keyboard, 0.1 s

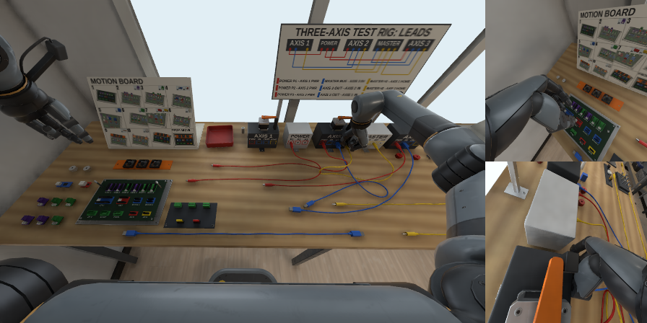R 457 525 514, -31 93 21, 86 36 -37, 0, tips 11 40 105, 25 55 109, 6 45 63, -14 43 56. L -398 274 300, 25 97 -1, 88 -23 -42, 20, tips 16 -28 124, 25 -65 124, 6 -65 124, -13 -41 66. Base. Camera 559, 0 78 63, 100 0 0

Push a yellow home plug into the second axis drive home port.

R> f1 w1
